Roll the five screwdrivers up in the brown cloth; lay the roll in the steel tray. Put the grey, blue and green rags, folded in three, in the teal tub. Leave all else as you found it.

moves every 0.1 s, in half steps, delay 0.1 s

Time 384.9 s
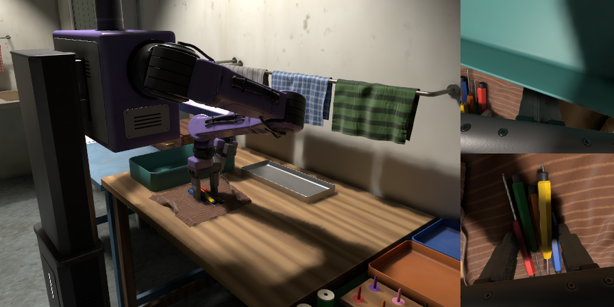C519 R480633538500600500421500439056e532552478 L487631576476595481576530557003e421558605

hold
hold
hold
hold
hold
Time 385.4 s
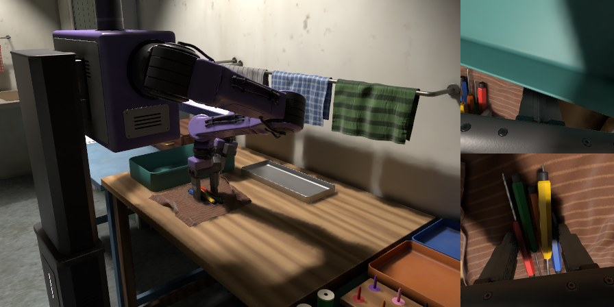C519 R480633538500600500421500439056e532552478 L487631576476595481576530557003e421558605

hold
hold
hold
hold
hold
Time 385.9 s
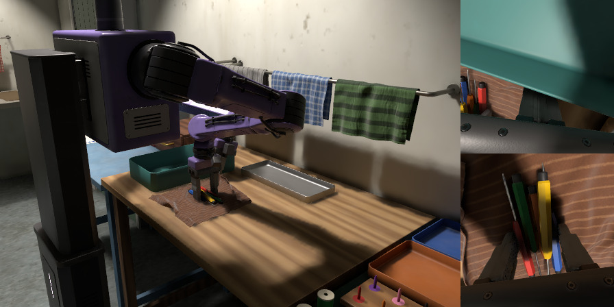C519 R480633538500600500421500439056e532552478 L487631576476595481576530557003e421558605

hold
hold
hold
hold
hold
R500500500500500500507
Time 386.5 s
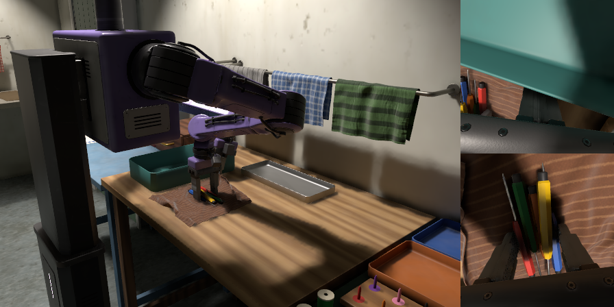C519 R480633538500600500421500439056e532552478 L487631576476595481576530557003e421558605

hold
hold
hold
R500494500
R500488500
